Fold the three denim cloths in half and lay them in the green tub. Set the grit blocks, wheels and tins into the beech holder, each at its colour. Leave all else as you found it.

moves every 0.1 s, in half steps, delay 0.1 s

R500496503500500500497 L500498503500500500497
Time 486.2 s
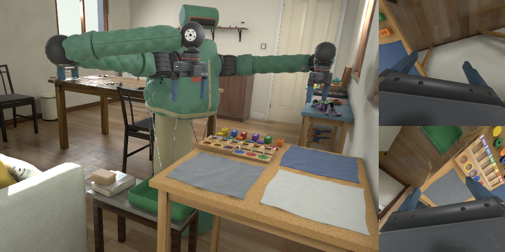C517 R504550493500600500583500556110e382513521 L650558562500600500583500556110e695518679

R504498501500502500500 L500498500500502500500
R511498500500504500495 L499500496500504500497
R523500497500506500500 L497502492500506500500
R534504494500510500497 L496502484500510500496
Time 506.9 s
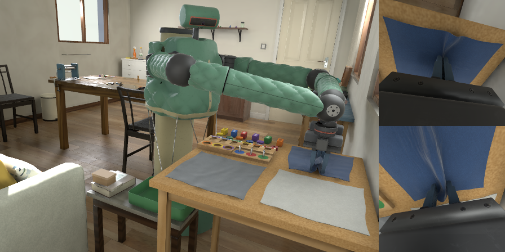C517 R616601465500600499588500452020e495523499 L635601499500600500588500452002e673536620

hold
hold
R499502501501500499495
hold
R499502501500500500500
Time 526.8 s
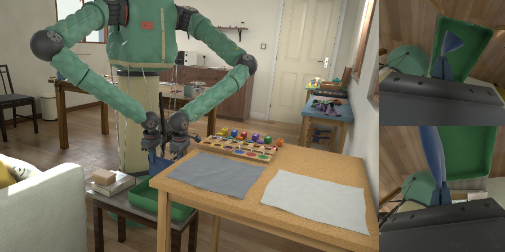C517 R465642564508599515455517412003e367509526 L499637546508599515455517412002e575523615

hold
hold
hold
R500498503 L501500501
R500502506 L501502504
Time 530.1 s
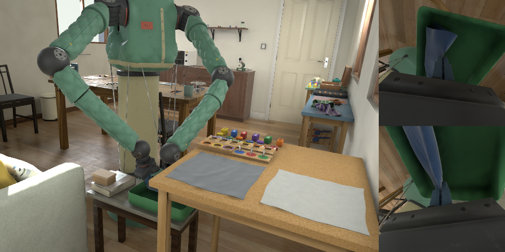C517 R461670557516594530457534416003e369524532 L495665537515594531457534416002e545540607

R487510479504500499500 L487510479503500497500
R487510479504500499500 L487510479504502499500
R489510480504500499500 L489510477504502499500
R487510479503500497500 L489508477503500497500
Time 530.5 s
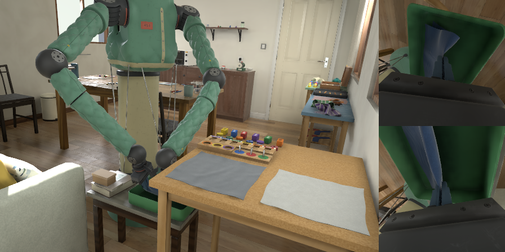C517 R459673552517592534458538418003e366526534 L493668532517593534458538418002e533543604

R489510480503500497500 L489508480503500497500
R491508483503500497500 L490508484503500497500
R493508487 L491506489
R494506489503500500500 L496502490501500499500
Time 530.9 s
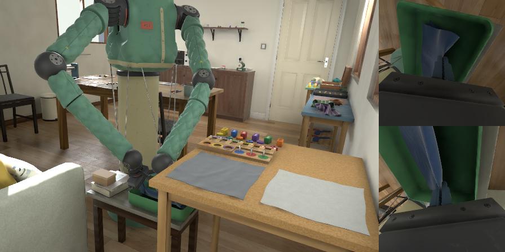C517 R456676547519591537459541419003e364529536 L490671528518591537458541419002e520545602

R497502492 L497500494
R499500496 L497498500501500499500
hold
hold
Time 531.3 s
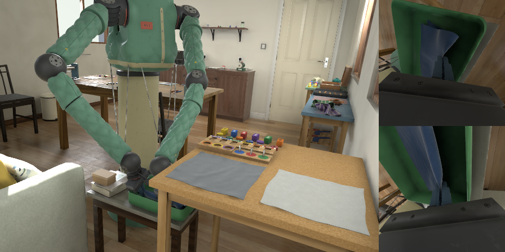C517 R456677545519591538459542419003e364530536 L489672525519591538459542419002e513546601

hold
hold
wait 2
R499498501 L499496501
L499498499
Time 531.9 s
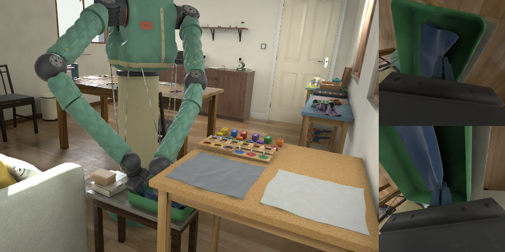C517 R456677545519591538459542419003e364530536 L489672525519591538459542419002e512546601

L496500499
L496500499
R500498500 L497496500
L499494504
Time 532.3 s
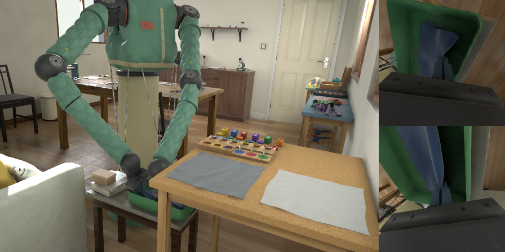C517 R455677545519591538459542419003e364530537 L488674524519590538459543419002e506546601

R500498500
hold
L500492506
hold
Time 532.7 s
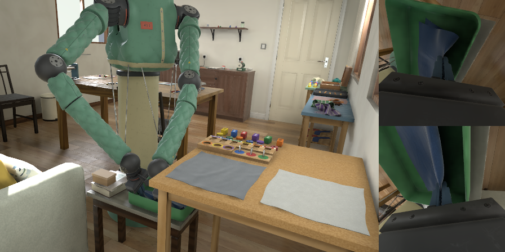C517 R455678545519591538459542419003e364531537 L488674524519591538459542419002e504547601

hold
hold
R500496503500500500510 L501492510500500500510
R500496503500500500508 L501490510500500500509
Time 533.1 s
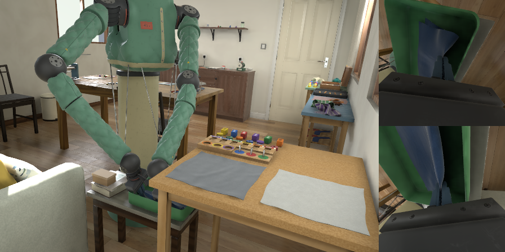C517 R455678545519591538459542419003e364531537 L488674523519591538459543420002e502547601

hold
hold
R501498501500500500512 L501492507500500500511
hold
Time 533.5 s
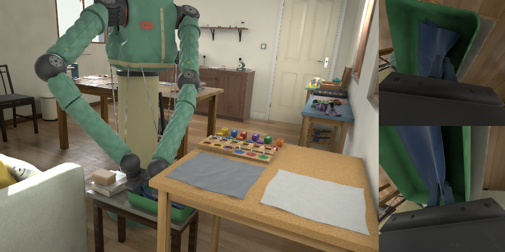C517 R455678545519591538459542419011e364531537 L488674524519590538459543420011e503547601

hold
hold
R500496500500500500511 L501492510500500500512
hold
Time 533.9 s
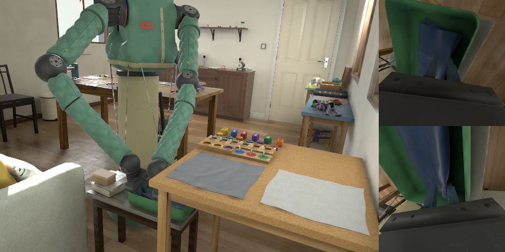C517 R455678545519590538459543420032e364531537 L488674523519590538459543420032e502547601

L500490508
R500490500 L500486506
R499482499 L497480503
R497470494 L497468500
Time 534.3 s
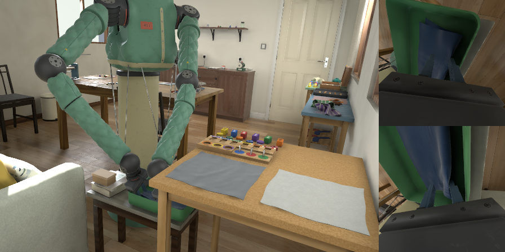C517 R455677544519590538459543420034e363531537 L488673523519590539459543420034e501547601

R494462492 L497458497
R493452490 L499450493499500501500
R493446490e487470487 L494448494499500501500
R496442493497500500500 L497446494
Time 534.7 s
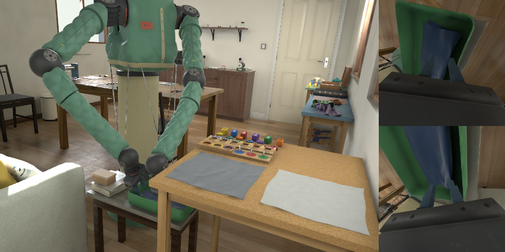C517 R454669542519590538459543420034e360526535 L487666521519590538458543420034e510543599

R496442493496500501500 L496446496496500501500e527474487
R496444496490500504500 L497446497489500506500e555472493
R497442497483500509504 L499444499483500509504e578472501
R497444500479500513500 L500448503479500513500e583476507
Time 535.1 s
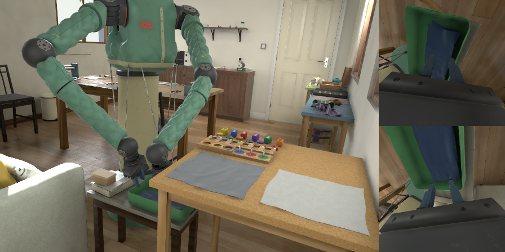C517 R453658541518593533458538417034e356516531 L486655520517593533457537418034e524537597

R499444501477500514512 L499448504477500514508
R499444501476500513500 L500446503476498513500
R497446503477500511507 L499448501477498511507
R496448501477500511500 L499452501477500511500
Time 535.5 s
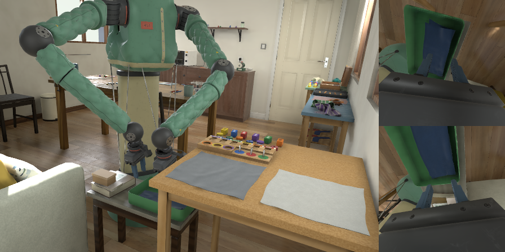C517 R452647540509598517455519413053e357505527 L485645520509598517455519413053e544531600

R497456503479500513507 L497458503479500513507
R499466501480500511500 L500468503480500511500
R500478500486500509500e511500497 L501478501486500509500
R500488500492500506500e507510501 L499490501492500506500
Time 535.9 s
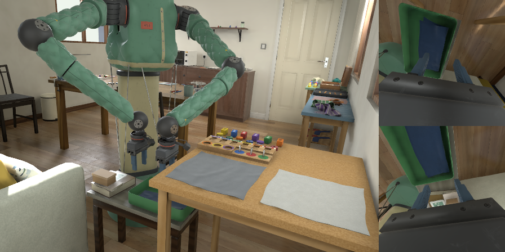C517 R452639540501600503454503411060e358500525 L485638520501600503454503411060e558527605

Re507510501 L499494501
hold
hold
hold
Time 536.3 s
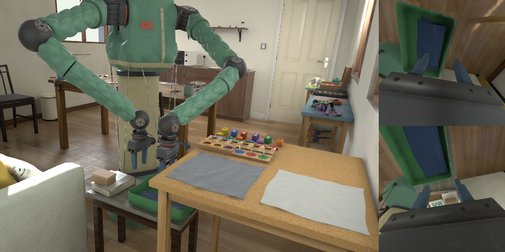C517 R452638540500600500454500411060e358500525 L485637520500600500454500411060e560527606

hold
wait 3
R496488496500500500503 L499488496500500500503
R493476487499500499505 L494476489500500500505
R486458475 L489458477
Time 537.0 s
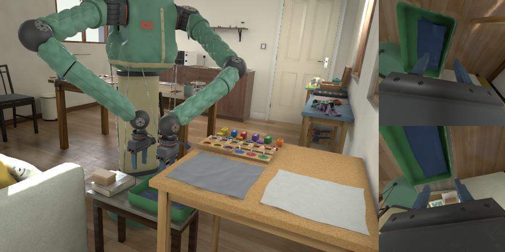C517 R452638540500600501454500411060e357500525 L485637520500600500454500411062e560527606

R480444466 L481444468499502499500e474476472
R476428456 L477428458e469468463
R474420452500500500504 L474420452500502500504e466466463
R471416446 L474418452e463470463
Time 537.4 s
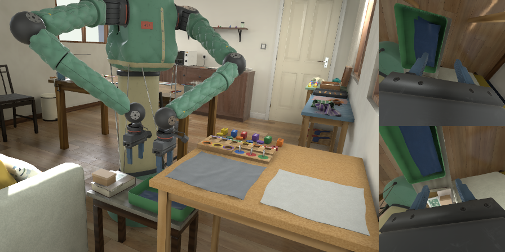C517 R448628533500600500454500411065e350492525 L481627513500600500454500411065e558521602

R471418449 L473418451e460468463
R474418449 L476418451
R476416448499502501505e469452506 L477414449500500500504
R480414446e476452504 L484416451
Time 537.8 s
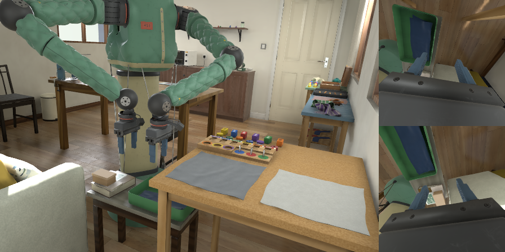C517 R442611521501600500454500411069e340481527 L476610502500600500453500412069e553513595

R486414449e482460504 L490416451499502499503
R495416451e486464503 L497418452
R501416450500500500504e497468500 L504416450
R507420453 L508422455
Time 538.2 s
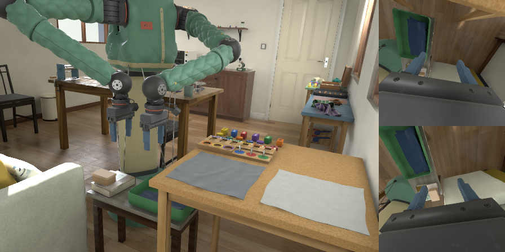C517 R439594510500600499453500412074e333471529 L474594491501600500453500412076e548504589

R510428459 L510430462499500501504
R508450472 L507452473
R506468483 L506466483
R504482493 L503482494
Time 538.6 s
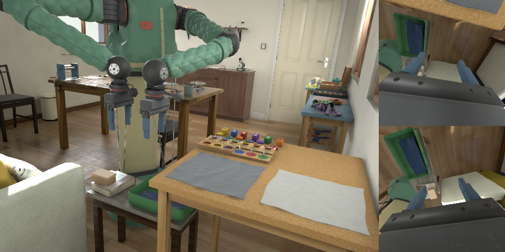C517 R440580501501600500453500412078e331465529 L475580483500600500453500412080e545498586

R503490500500502500503
hold
hold
R500498503
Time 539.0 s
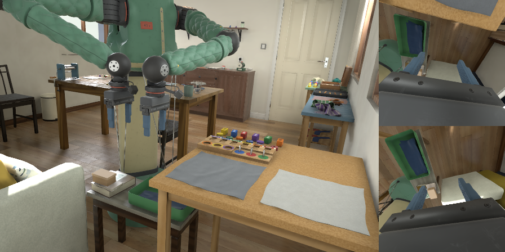C517 R441578500501600500452500412081e331464529 L475578482500600500452500412080e545497586

hold
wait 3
B502502500
B505504500
B509506500
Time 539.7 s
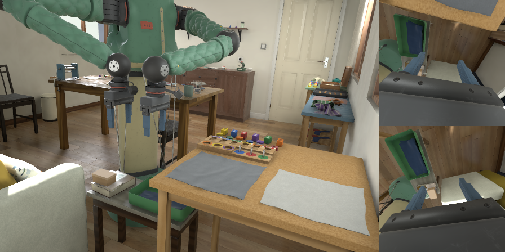C517 R441578500501600500452500412081e332464529 L476578482500600500452500412080e545497586

B512508500
B514510500
B516512500
B519514500
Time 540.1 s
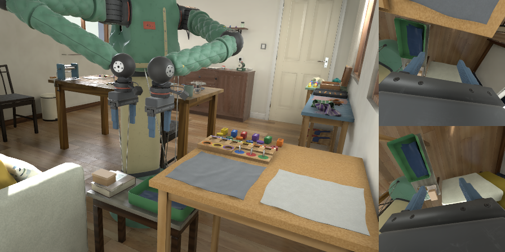C517 R446579497501600500452500412081e337465526 L481579479500600500452500412080e550497583

B522516500
L500496503 B524517501
B525519501
B527520501
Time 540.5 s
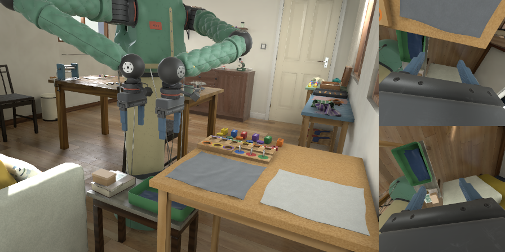C517 R456578493501600500452500412081e347464522 L490578474500600499453500412080e560497579

B528520500
B529521500
B529522501
B530522501
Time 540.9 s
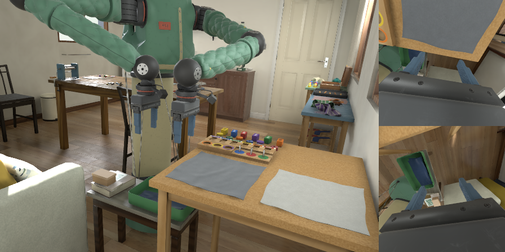C517 R469579486501600500452500412081e359464515 L503579468500600500453500412080e572497572

B530521501
B530521501
B530522501
B528521500
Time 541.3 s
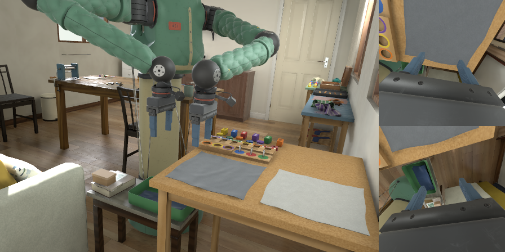C517 R483578480501600500453500412081e373464508 L518578461500600500453500412080e587497566

B527520500
B525518500
B524517501
B521516501
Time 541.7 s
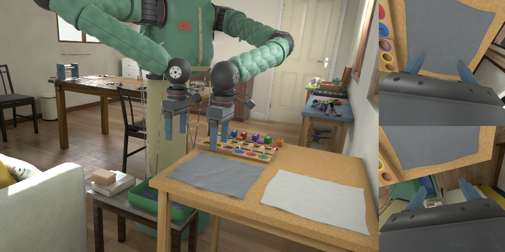C517 R496578474501600500453500412081e386464502 L530578455500600500453500412080e599497560

B519514500
B517513500
B515511500
B512508500
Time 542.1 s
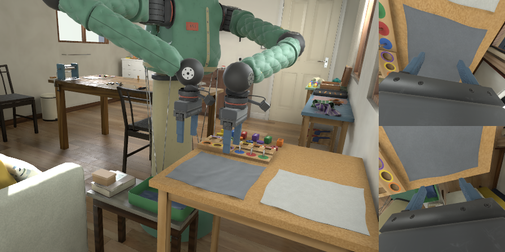C517 R505579469501600500453500412081e395464498 L540578451500600500453500412080e608497556

B509506500
B505504501
hold
hold
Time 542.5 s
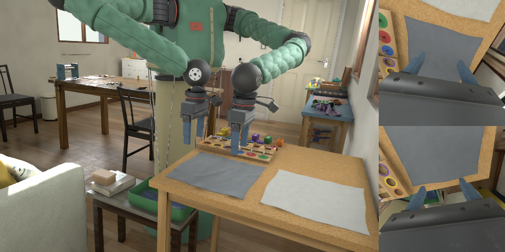C517 R510579467501600500453500412081e400464496 L544579449500600500453500412080e613497554

hold
hold
hold
hold
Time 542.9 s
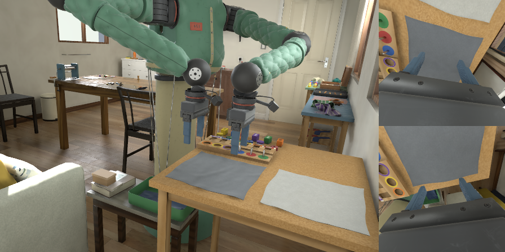C517 R509578467501600500453500412081e400464495 L544578449500600499453500412080e613497554

hold
hold
R500498503 L500498506
R500502503 L500502503
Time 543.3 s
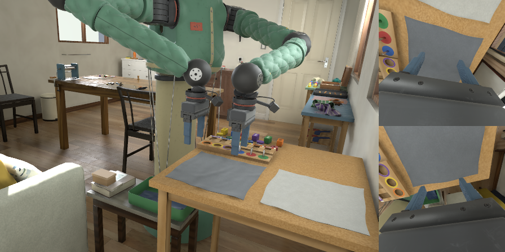C517 R510579467501600500453500412081e400464495 L544579449500600500453500412080e613497554

R500510503 L500510503
R500516503 L499514501
R500520503 L499520501
R500524503500502500500 L500524500500502500500
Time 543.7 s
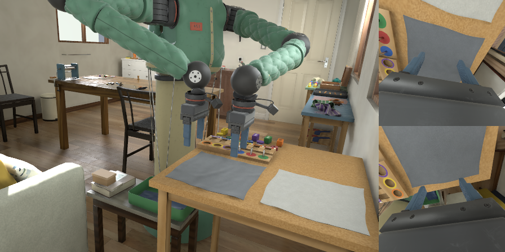C517 R509581467501600500453500412081e401466495 L544581449500600500453500412080e612498554

R499528501 L501528501
R499530501 L499530501
R499532501 L499532501
R497532503 L499532501
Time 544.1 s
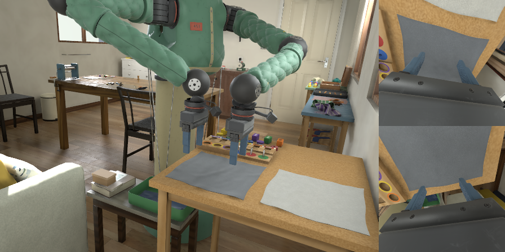C517 R509587467501600500452500412081e402469495 L544587448500600500452500412080e610502554

R499532501e527518490 L499532501
R500532503 L499530501
R500530503 L497528503
R499528504 L500526503
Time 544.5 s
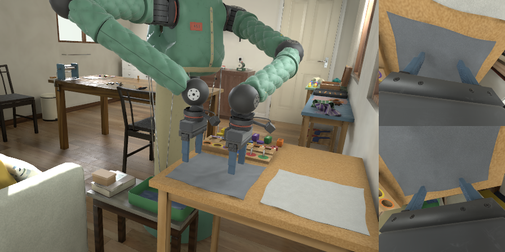C517 R509594467501600500452500412081e405471494 L543595448500600500452500412080e607506554

R500522503 L501520501e465514493
R501518501 L501516501
R500512503 L500510503
R500506503 L501506504
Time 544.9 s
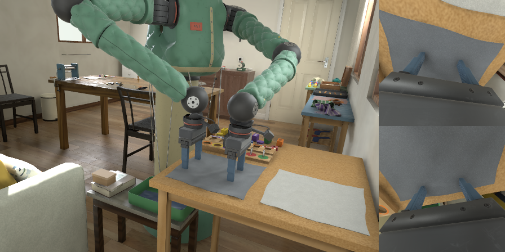C517 R509600467501600500452500412081e406474493 L543600448500600500452500412080e605508554

R500504503501500501497 L501502504
L500502503
hold
R500502503500500500496
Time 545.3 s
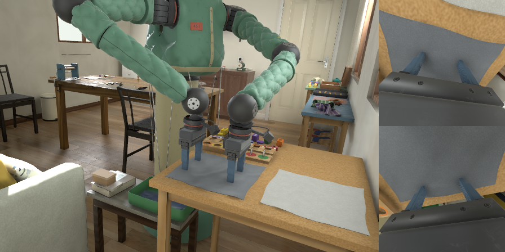C517 R509601467500600500452500412081e407475493 L543601448500600500452500412080e604508554

hold
hold
R500502503500500500497 L500502503500500500495
hold
